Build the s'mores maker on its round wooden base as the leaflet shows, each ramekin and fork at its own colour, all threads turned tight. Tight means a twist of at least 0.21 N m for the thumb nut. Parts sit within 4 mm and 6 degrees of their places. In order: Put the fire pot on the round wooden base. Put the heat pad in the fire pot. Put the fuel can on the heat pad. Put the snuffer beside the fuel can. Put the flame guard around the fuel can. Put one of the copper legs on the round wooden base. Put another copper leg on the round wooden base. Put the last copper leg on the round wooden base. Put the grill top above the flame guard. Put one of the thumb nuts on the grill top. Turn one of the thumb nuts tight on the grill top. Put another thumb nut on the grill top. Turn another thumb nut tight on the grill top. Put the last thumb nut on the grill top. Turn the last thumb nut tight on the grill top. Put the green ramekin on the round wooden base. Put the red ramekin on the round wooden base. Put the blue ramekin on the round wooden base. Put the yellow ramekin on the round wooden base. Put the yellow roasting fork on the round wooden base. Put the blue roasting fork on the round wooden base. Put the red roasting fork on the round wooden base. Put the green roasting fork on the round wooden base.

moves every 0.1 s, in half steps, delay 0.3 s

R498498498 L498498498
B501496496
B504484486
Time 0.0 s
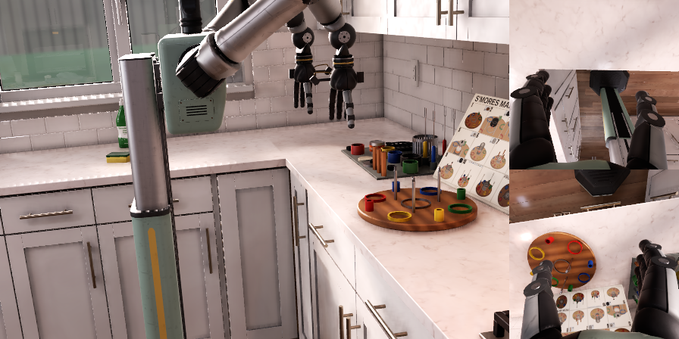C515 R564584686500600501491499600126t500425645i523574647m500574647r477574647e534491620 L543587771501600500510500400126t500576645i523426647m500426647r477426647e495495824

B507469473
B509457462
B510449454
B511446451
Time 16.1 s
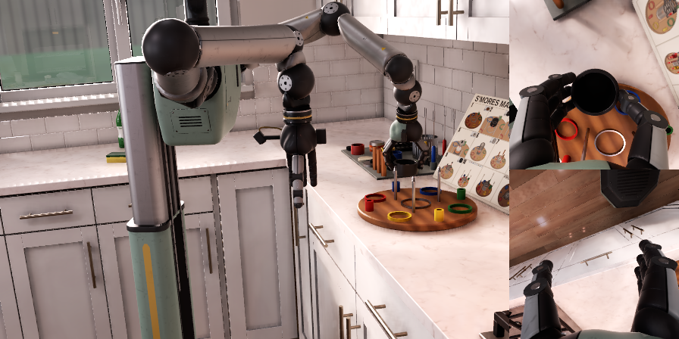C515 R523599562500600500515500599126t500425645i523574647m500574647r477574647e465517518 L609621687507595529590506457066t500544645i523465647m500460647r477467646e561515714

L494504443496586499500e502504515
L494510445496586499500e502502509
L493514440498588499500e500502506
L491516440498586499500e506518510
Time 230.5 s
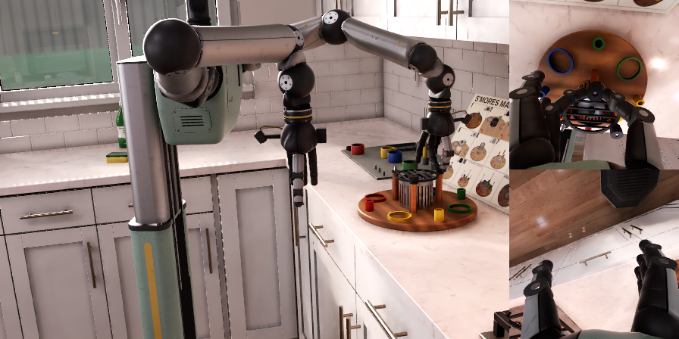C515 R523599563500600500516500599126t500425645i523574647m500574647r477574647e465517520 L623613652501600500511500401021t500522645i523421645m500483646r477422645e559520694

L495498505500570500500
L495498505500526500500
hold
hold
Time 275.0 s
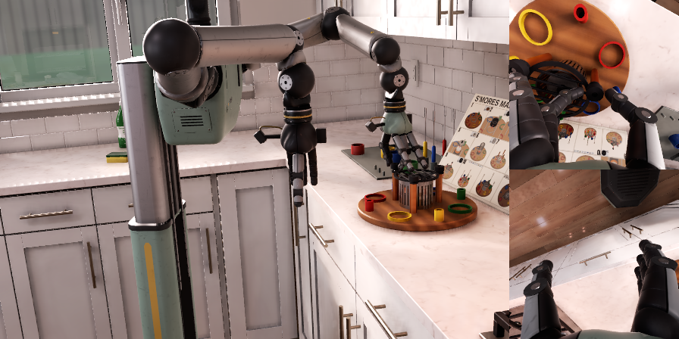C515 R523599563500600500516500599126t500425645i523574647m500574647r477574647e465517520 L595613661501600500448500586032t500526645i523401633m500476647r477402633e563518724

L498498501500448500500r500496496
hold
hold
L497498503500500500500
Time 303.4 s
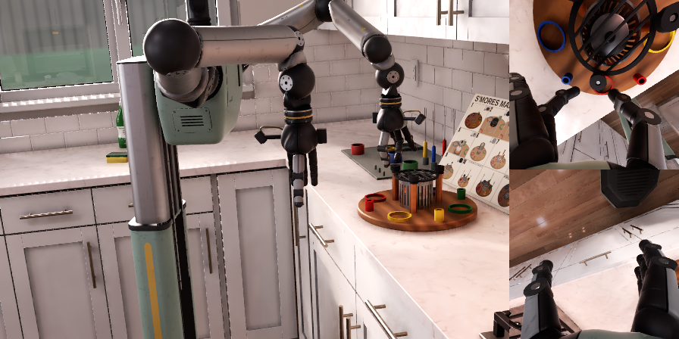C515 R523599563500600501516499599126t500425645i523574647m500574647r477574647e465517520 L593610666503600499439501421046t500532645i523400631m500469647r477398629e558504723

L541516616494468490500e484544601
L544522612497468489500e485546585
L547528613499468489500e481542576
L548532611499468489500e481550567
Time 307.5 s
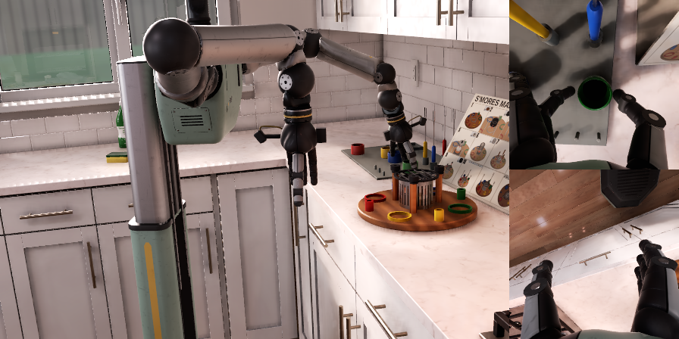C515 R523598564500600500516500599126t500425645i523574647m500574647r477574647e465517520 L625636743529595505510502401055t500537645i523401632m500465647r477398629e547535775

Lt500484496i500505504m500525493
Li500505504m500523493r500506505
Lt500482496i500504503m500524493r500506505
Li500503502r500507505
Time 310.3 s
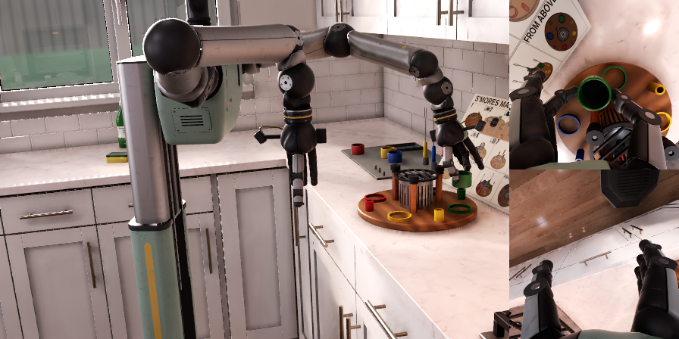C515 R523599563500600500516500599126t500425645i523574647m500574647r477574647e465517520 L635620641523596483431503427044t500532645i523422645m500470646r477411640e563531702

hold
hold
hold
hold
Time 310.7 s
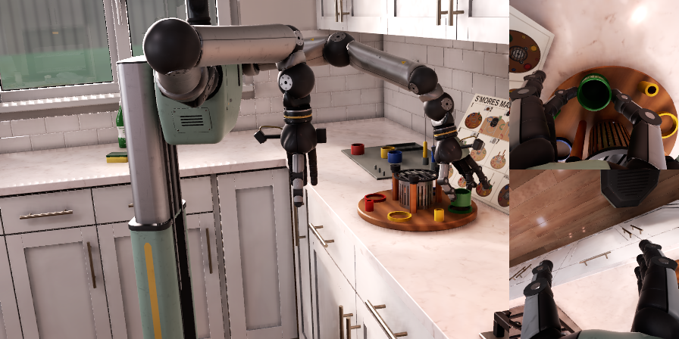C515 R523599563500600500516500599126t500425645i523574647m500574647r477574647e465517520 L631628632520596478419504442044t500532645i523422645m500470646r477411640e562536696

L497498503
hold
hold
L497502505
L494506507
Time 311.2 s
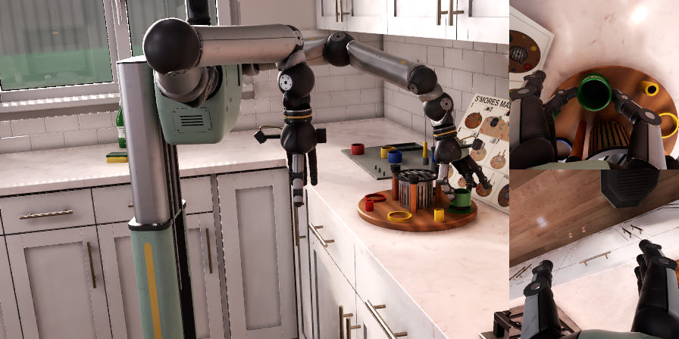C515 R523599563500600500516500599126t500425645i523574647m500574647r477574647e465517520 L631628632520596478419504442044t500532645i523422645m500470646r477411640e562536696

L495508505
L497510503
L497512503
L497512503
L497508505
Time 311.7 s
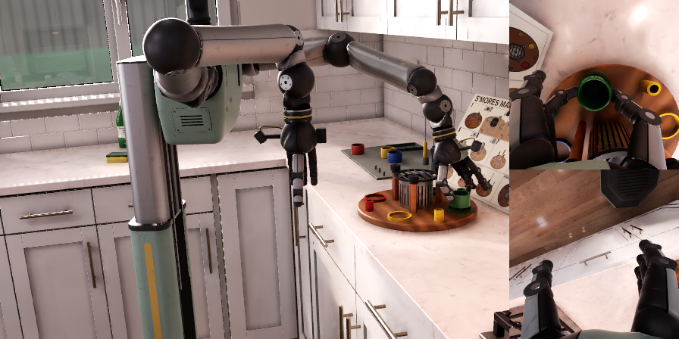C515 R523599563500600500516500599126t500425645i523574647m500574647r477574647e465517520 L631630632520596478419504442044t500532645i523422645m500470646r477411640e563536697

hold
hold
hold
Lt500487497m500519496
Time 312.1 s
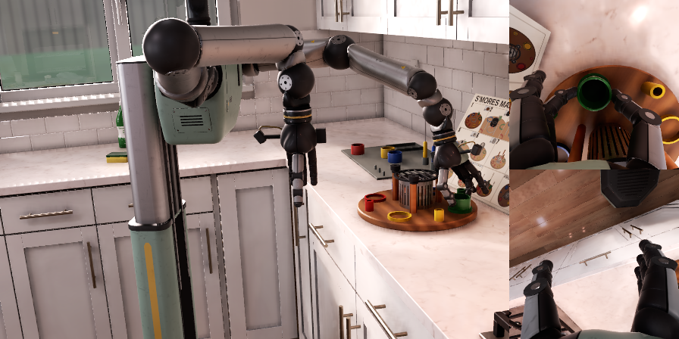C515 R523599563500600500516500599126t500425645i523574647m500574647r477574647e465517520 L631632632520596478419504442044t500532645i523422645m500470646r477411640e563538696

Lt500496499m500506499
L497500503t500501500m500500499
Lm500500499
Lt500501500m500500499
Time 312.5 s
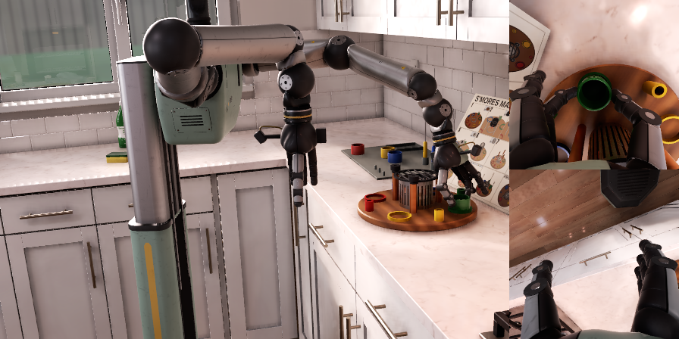C515 R523599563500600500516500599126t500425645i523574647m500574647r477574647e465517520 L631632632520596478419503442045t500532645i523422645m500470646r477411640e563538696

Lt500501500m500499500
Lt500503500m500498501
Lt500506500i500492496m500494501r500496497
Li500486492m500496500r500493495
Lt500503500i500486492m500497500r500493494
Li500487491r500493494
Li500489492r500493494
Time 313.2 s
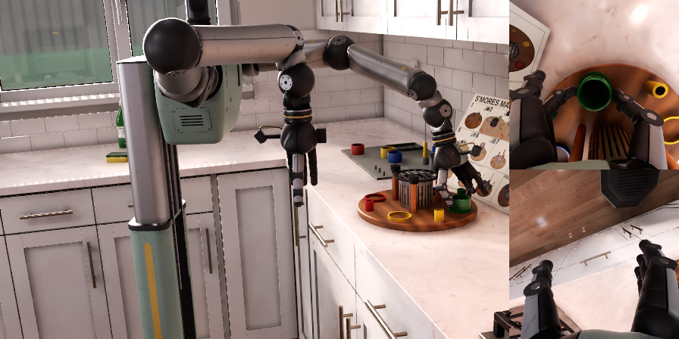C515 R523599563500600500516500599126t500425645i523574647m500574647r477574647e465517520 L631632632520596478419504442053t500536645i523421645m500465647r477410640e563538696

Li500491493r500491492
Li500494495r500492493
Li500496497r500496496
L497494505500498500500t500502500m500498500r500496496
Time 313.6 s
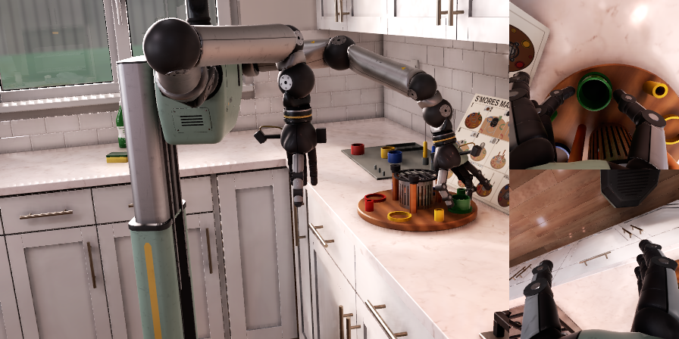C515 R523599563500600500516500599126t500425645i523574647m500574647r477574647e465517520 L631632632520596478419504442058t500539645i523404635m500463647r477405635e563538696

L492470516500488500500t500504500m500496500
L486442530500478502500r500496496
L488424547498468501500m500498500
L488418563498462501500t500501500
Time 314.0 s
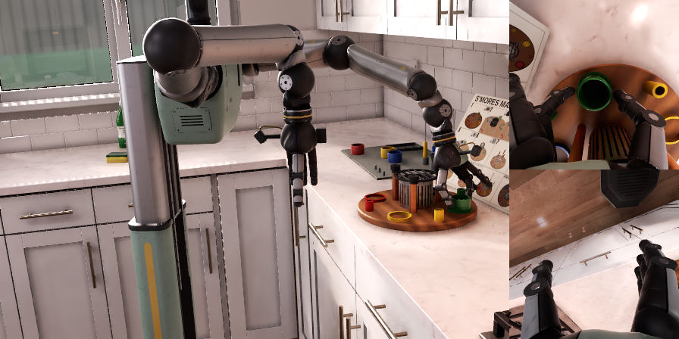C515 R523599563500600500516500599126t500425645i523574647m500574647r477574647e465517520 L631632632520596478419504442059t500539645i523397629m500462647r477401632e563538697

L488420579498458500500
L487426590498456500500
L484440603500454502500
L480456612500454502500
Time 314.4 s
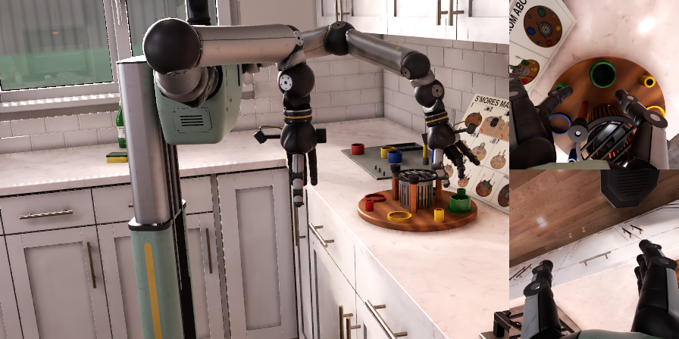C515 R523599563500600500516500599126t500425645i523574647m500574647r477574647e465517520 L629618642524595482434502425065t500542645i523397629m500460647r477401632e564527710

L476472620500456500500r500496496
L475484624502456500500
L474494626501456502500
L475500622501458502500
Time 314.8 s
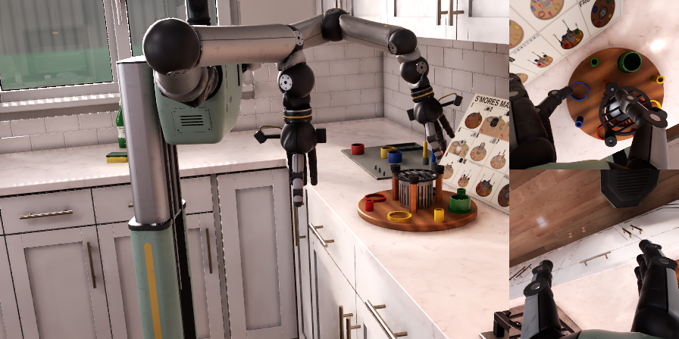C515 R523599563500600500516500599126t500425645i523574647m500574647r477574647e465517520 L626604663529595490464501407065t500542645i523397629m500460647r477401632e563519730

L475506624501460502500r500496496
L475512624502460500500e468492568
L475514624502460500500e466488561
L473516621502460500500r500496496e466504561
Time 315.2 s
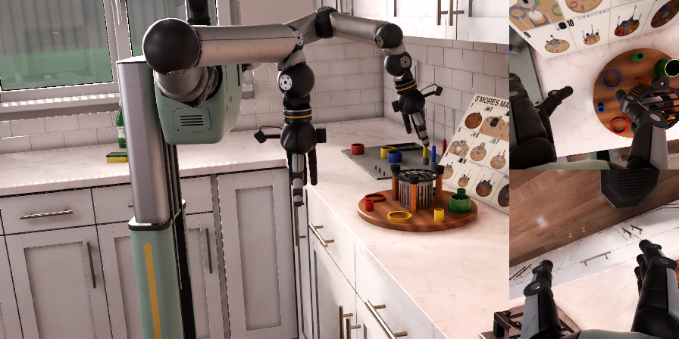C515 R523599564500600500516500599126t500425645i523574647m500574647r477574647e465517520 L621603691530595500496501400065t500542645i523397629m500460647r477401633e558518749

L473520623501460502500e466516561
L475520622500460502500e464520559
L476518620500462500500r500496496e461518556
L474522619502464500500
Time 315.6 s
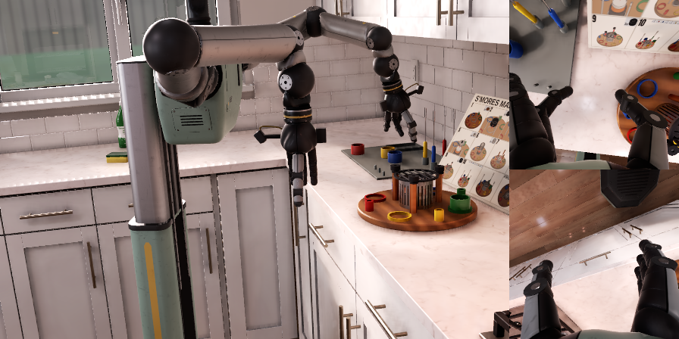C515 R523599564500600500516500599126t500425645i523574647m500574647r477574647e465517520 L615606718529595510527502404065t500542645i523397629m500460647r477402633e550517765

L474522619502462500500
L471524623502462500500
L471522621502464500500r500496496
L472524619500464500500r500494494
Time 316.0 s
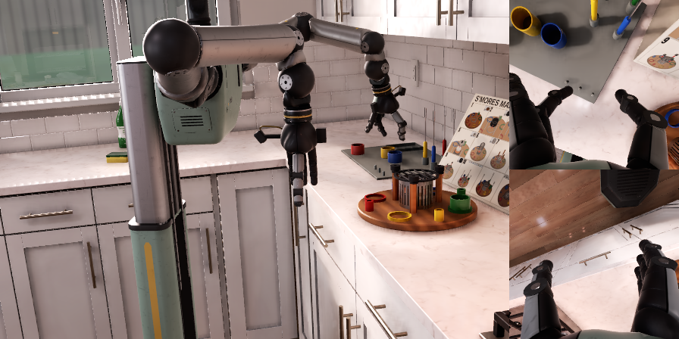C515 R523598564500600500516500599126t500425645i523574647m500574647r477574647e465517520 L610611745524596517553502416065t500542645i523397629m500460647r477402633e541522779

L472524617500466500500
L472524619502466500500
L473524615502468499500r500496496
L471524612502470499500
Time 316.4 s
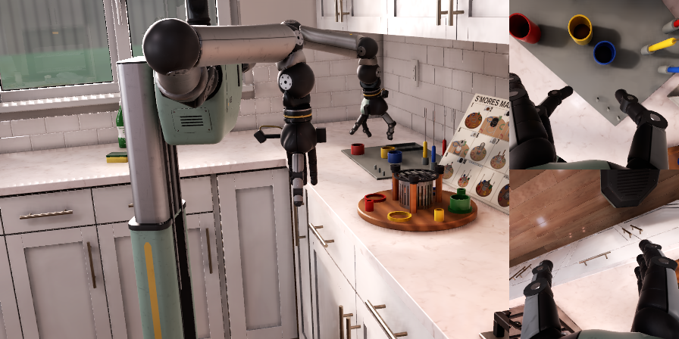C515 R523598564500600500516500599126t500425645i523574647m500574647r477574647e465517520 L604616772517596523575502434065t500542645i523397629m500460647r477402633e531528789

L472524609500472500500
L477522599500474500500
L479518581502480499500
L484512564502484499500r500496496e498502501
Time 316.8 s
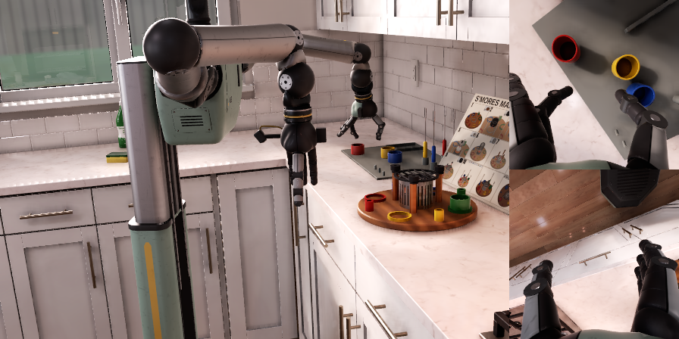C515 R523598564500600500516500599126t500425645i523574647m500574647r477574647e465517520 L598622798511596527589503455065t500542645i523397629m500460647r477401633e523533795

L489504534
L496498509
L497498497500498500500
Lr500496496
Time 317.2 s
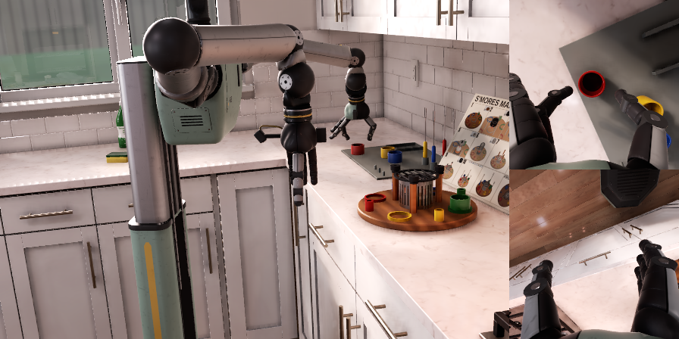C515 R523598564500600500516500599126t500425645i523574647m500574647r477574647e465517520 L594627817506596529595503470065t500542645i523397629m500460647r477402633e520535797

hold
L498498500
hold
L499506498r500496496
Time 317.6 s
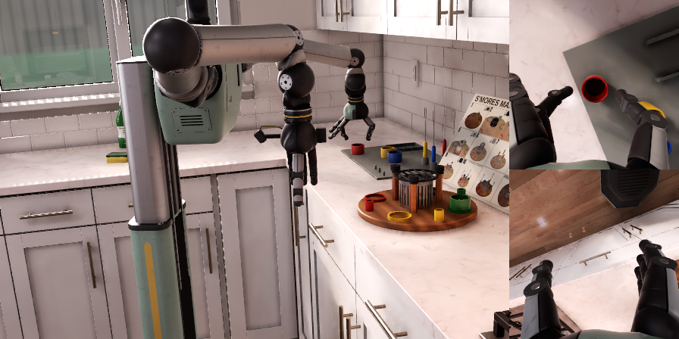C515 R523598564500600500516500599126t500425645i523574647m500574647r477574647e465517520 L594627818506596529596503472065t500542645i523397629m500460647r477402633e520535797

L499524496
L497536495
L499536498
L498526500r500496496
hold
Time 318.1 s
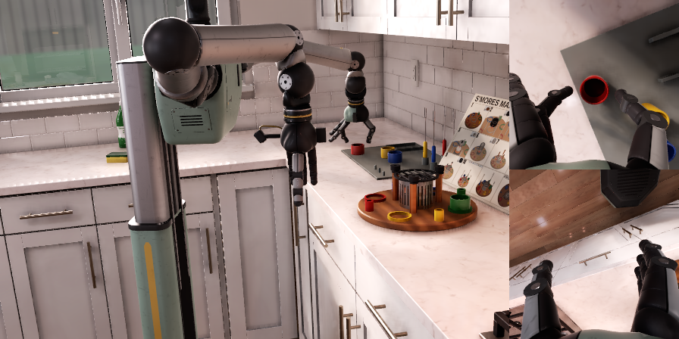C515 R523598564500600500516500599126t500425645i523574647m500574647r477574647e465517520 L594631818506596529596503472065t500542645i523397629m500460647r477402633e521536797

L496500499
hold
Lr500496496
hold
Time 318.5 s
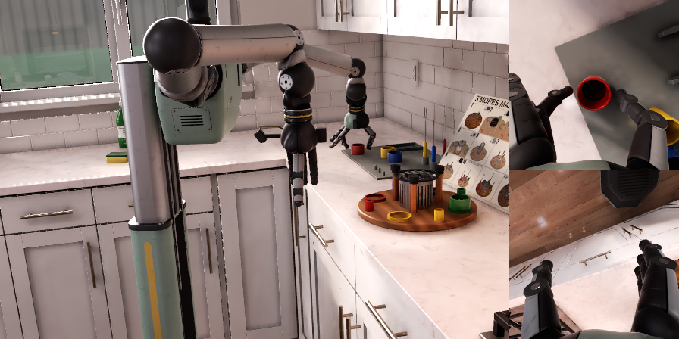C515 R523598564500600500516500599126t500425645i523574647m500574647r477574647e465517520 L594636818506596529596503472065t500542645i523397629m500460647r477403634e522537796

hold
L499498498
L499498496r500496497
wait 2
Lr500496496
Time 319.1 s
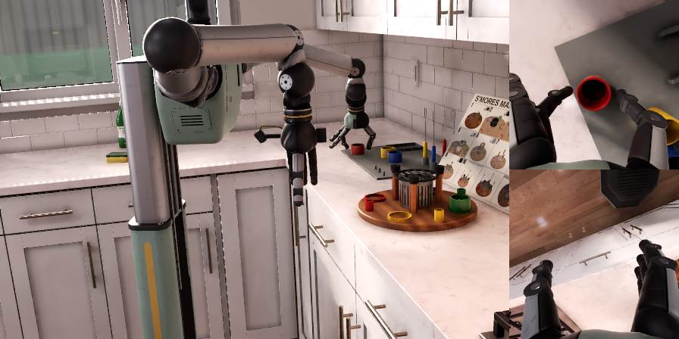C515 R523598564500600500516500599126t500425645i523574647m500574647r477574647e465517520 L594636818506596529596503472065t500542645i523397629m500460647r477403634e522538796

Lt500498500m500502500
Lt500495500m500505500
Lt500491500m500509500
Lt500489500m500511500
Lt500499500m500502500
Lt500495499i500501501m500508498r500497497
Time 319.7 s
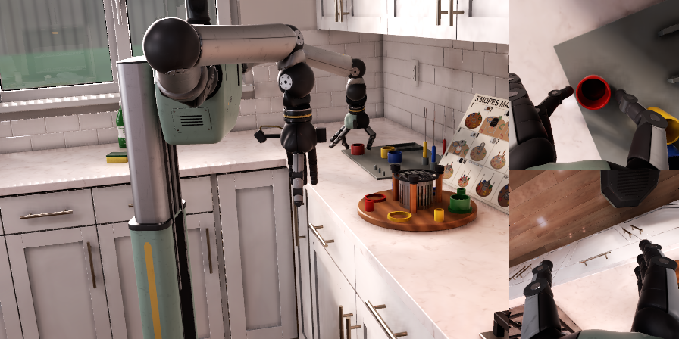C515 R523598564500600500516500599126t500425645i523574647m500574647r477574647e465517520 L594636817506596529596503472062t500541645i523397629m500461647r477401633e523538796

Lt500489498i500504503m500517496r500500499
Lt500482496i500507506m500526492r500503502
Li500506505m500523493r500504503
Lt500482496i500506505m500524493r500504503
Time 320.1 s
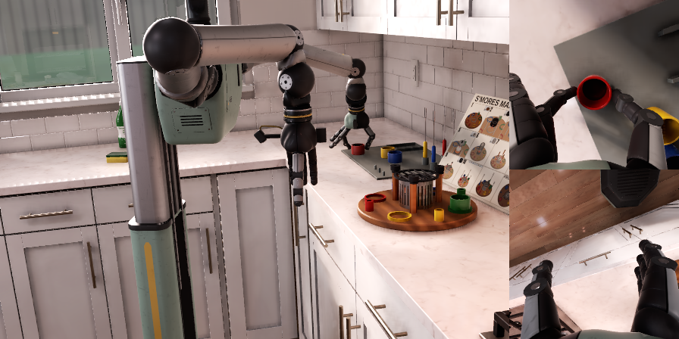C515 R523598564500600500516500599126t500425645i523574647m500574647r477574647e465517520 L594636817506596529596503472048t500535645i523397629m500468646r477402633e523538796

Li500506505r500502501
Li500506505r500501501
hold
L497494495500502498500
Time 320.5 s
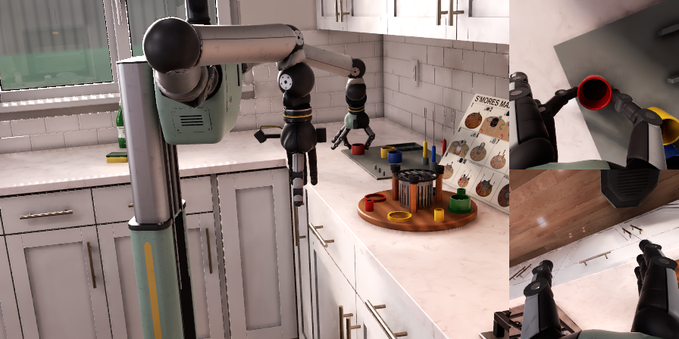C515 R523598564500600500516500599126t500425645i523574647m500574647r477574647e465517520 L594636817506596529596503472044t500533645i523404635m500471646r477410639e523538796

L495484470500510498500
L493474438500518500500
L490466409500526500500
L489466390500532500500
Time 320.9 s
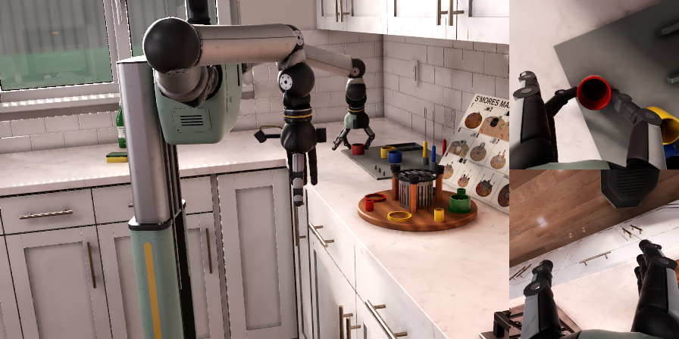C515 R523598564500600500516500599126t500425645i523574647m500574647r477574647e465517520 L594636817506596529596502471044t500532645i523412640m500470646r477412641e522538796

L487470379500536500500
L488474377500538502500
L487478379500538502500
L488480375500538500500
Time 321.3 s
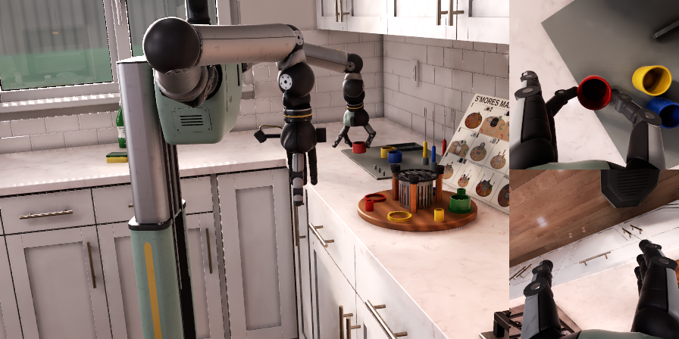C515 R523598564500600500516500599126t500425645i523574647m500574647r477574647e465517520 L592630799512595527589502454044t500532645i523412641m500470646r477412641e518536798

L487482373498538500500
L486486377498536501500
L487488375500538502500e555480462
L487492375500538502500e561478454
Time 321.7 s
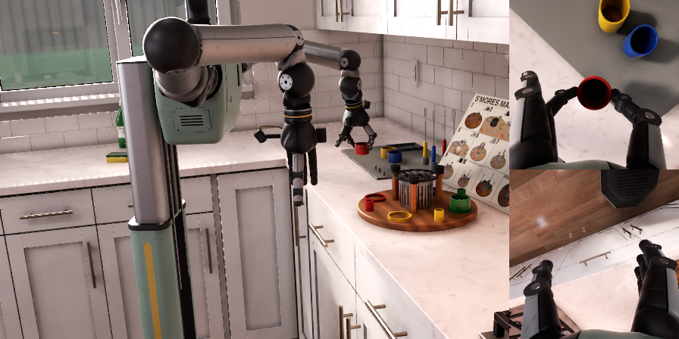C515 R523598564500600500516500599126t500425645i523574647m500574647r477574647e465517520 L590625772520595523571502430044t500532645i523412641m500470646r477412641e521535796

L489494373498538500500e560478449
L488496377498536500500e564468436
L486496377500536500500e566466428
L486498377500536502500e562476425
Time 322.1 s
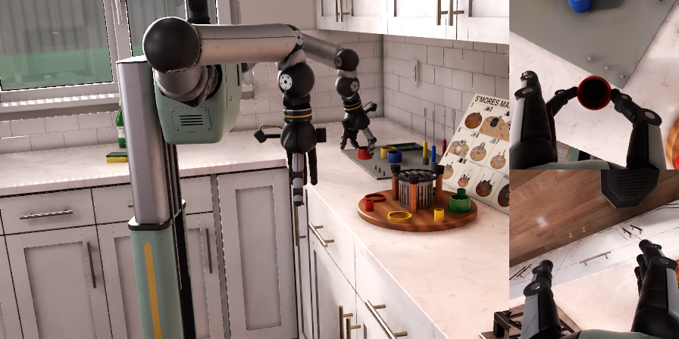C515 R523598564500600500516500599126t500425645i523574647m500574647r477574647e466517520 L588623744525595517548503413044t500532645i523412641m500470646r477412641e533531789

L487502375498538501500
L488504377498538500500
L486508377498538500500
L489510380498536500500e546504409
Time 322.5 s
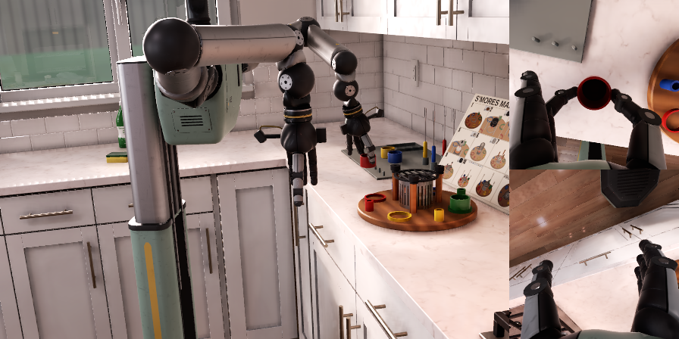C515 R523598564500600500516500599126t500425645i523574647m500574647r477574647e465517520 L585622716528595510522503403044t500532645i523412641m500470646r477412641e547525773

L488512377500536500500e543504397
L488514384500534500500e534510406
L489516404498528500500e523516427
L492516434498522500500e513512448
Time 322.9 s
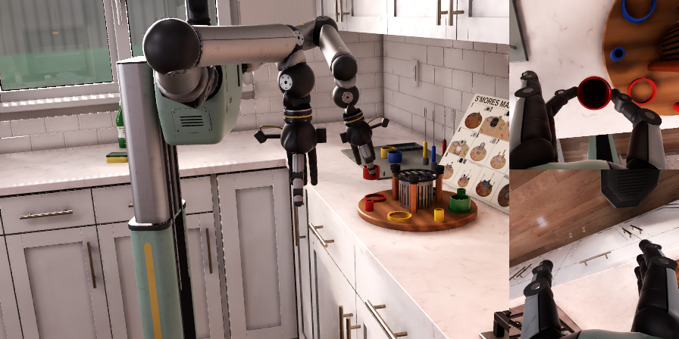C515 R523598564500600500516500599126t500425645i523574647m500574647r477574647e465517520 L583624688530595501494503400044t500532645i523412641m500470646r477412641e558525753

L496508468498512500500
L498500493
hold
hold
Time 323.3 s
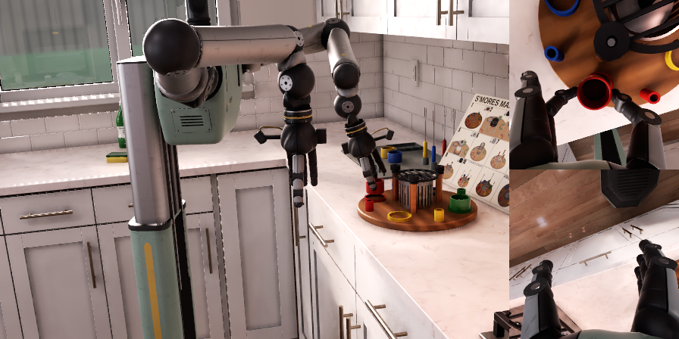C515 R523599563500600500516500599126t500425645i523574647m500574647r477574647e465517520 L581628666529596495472503404044t500532645i523412641m500470646r477412641e564527736

hold
hold
hold
L499500506
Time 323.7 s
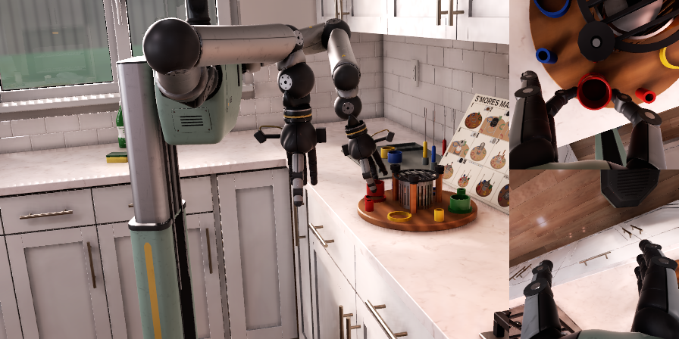C515 R523598564500600500516500599126t500425645i523574647m500574647r477574647e465517520 L581629665529595494471503404044t500532645i523412641m500470646r477412641e564527735

hold
L497498503
hold
hold
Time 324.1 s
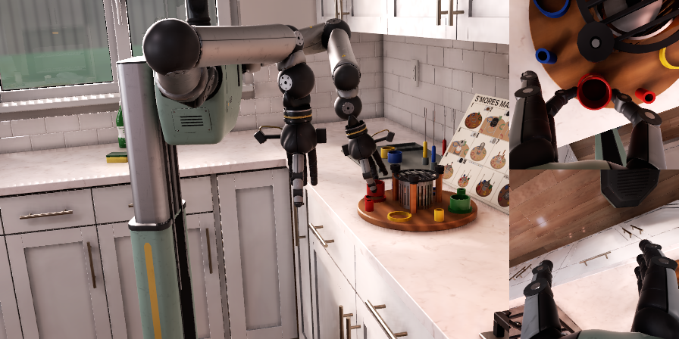C515 R523599563500600500516500599126t500425645i523574647m500574647r477574647e465517520 L581629665529595494471503404044t500532645i523412641m500470646r477412641e564527735

L498504501
L495510503
L495518505
L497520503
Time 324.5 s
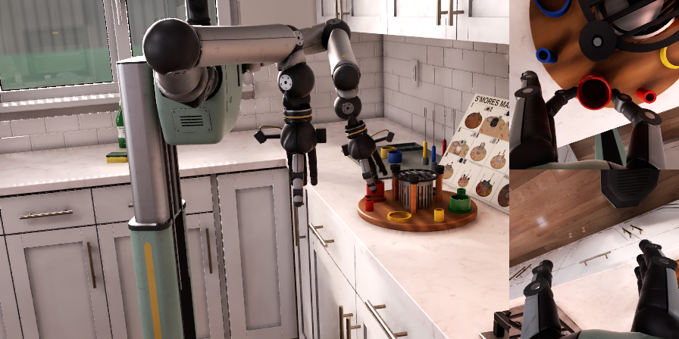C515 R523599563500600500516500599126t500425645i523574647m500574647r477574647e465517520 L581629665529595494471503404044t500532645i523412641m500470646r477412641e564527735

L499512504
hold
hold
hold
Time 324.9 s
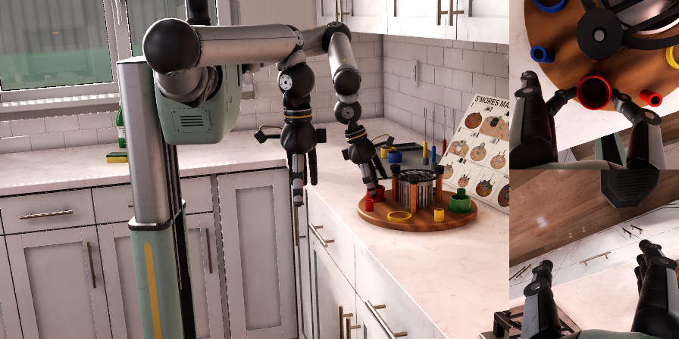C515 R523599563500600500516500599126t500425645i523574647m500574647r477574647e465517520 L581632665529595494471502404044t500532645i523412641m500470646r477412641e564529735

Lt500488497i500499499m500519495
Lt500496499i500499500m500507499r500499500
Lt500501500m500500501
Li500499499m500499500
Lt500501500r500500501
L498500501i500501501m500499499
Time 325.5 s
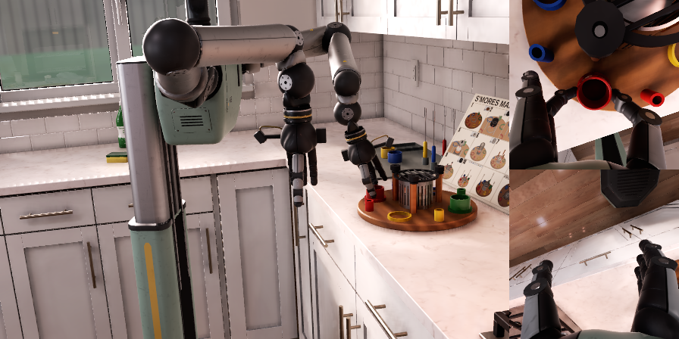C515 R523599563500600500516500599126t500425645i523574647m500574647r477574647e465517520 L581633665529595494471503404045t500533645i523413642m500469646r477412641e564530735

Lt500503500i500502502m500497500r500501501
Lt500506500i500495497m500494500r500496497
Li500491494r500494496
Lt500503500i500489492m500497500r500489492
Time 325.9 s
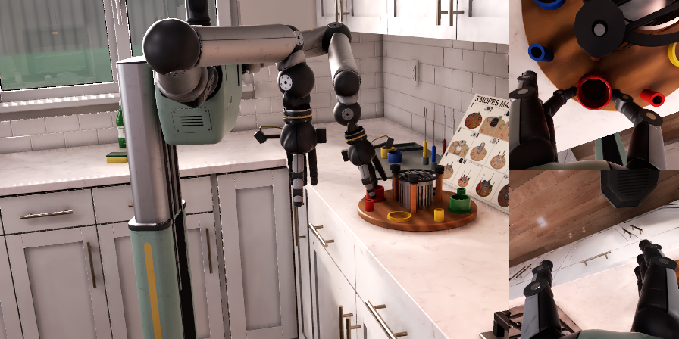C515 R523599563500600500516500599126t500425645i523574647m500574647r477574647e465517520 L581633665529595494471503404049t500534645i523413641m500467646r477412641e564530735

Li500492493r500490492
Li500493494r500492493
Li500493494r500496497
Lr500496496
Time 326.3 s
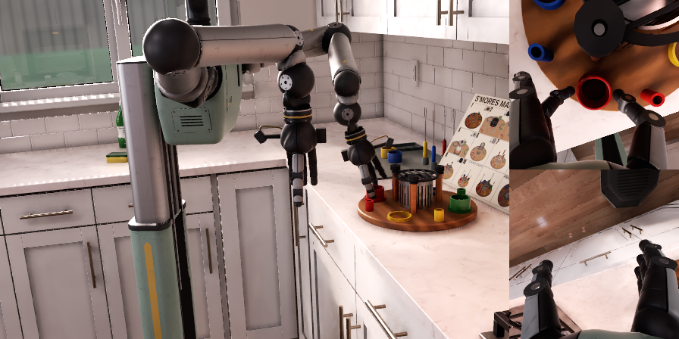C515 R523599563500600500516500599126t500425645i523574647m500574647r477574647e465517520 L581633665529595494471503404058t500539645i523405636m500463646r477405635e564530735

Li500496496
L499494504t500502500i500498498m500498500r500497497
L500472506500494500500t500504500m500496500
L503448513498486500500m500497500
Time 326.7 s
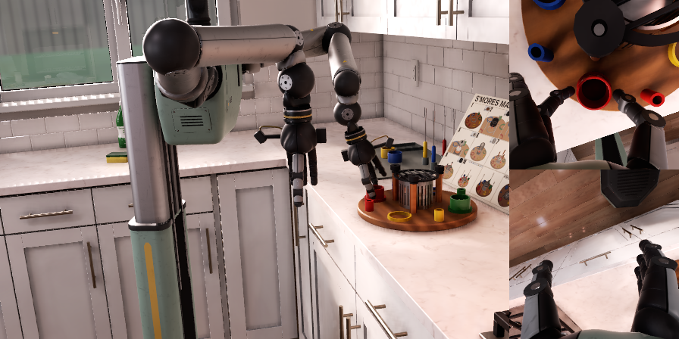C515 R523599563500600500516500599126t500425645i523574647m500574647r477574647e465517520 L581633665529595494471503404058t500539645i523399631m500463646r477400632e564530735

L510440534498478500500i500499499
L519446563500474500500
L528458586500472500500
L532466601500468500500
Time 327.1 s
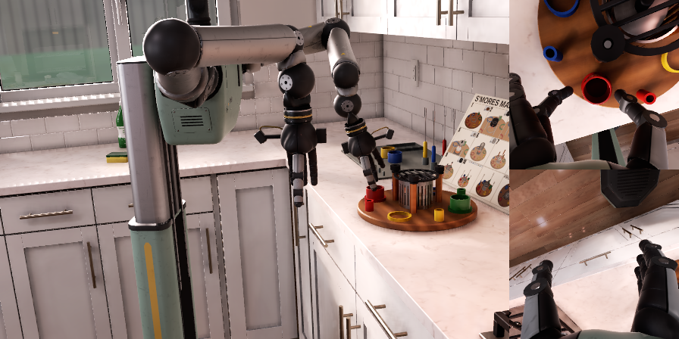C515 R523599563500600500516500599126t500425645i523574647m500574647r477574647e465517520 L582625667530595495478502402064t500541645i523398630m500460646r477398629e563527736

L534476610502466500500e470480571
L538484617502466500500e463468565
L538490617502466500500e463482563
L538496619500464500500e466504561
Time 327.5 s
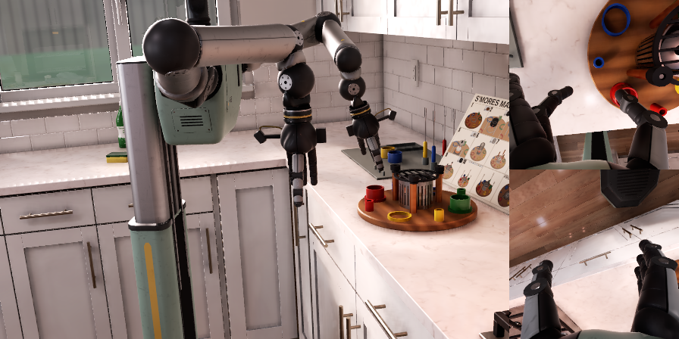C515 R523599564500600500516500599126t500425645i523574647m500574647r477574647e465517520 L588617687530595502501502400065t500542645i523398629m500460646r477398629e559522750

L538502619500464500500e467510556
L540506620502464500500
L539510615502464499500
L539512615500464498500
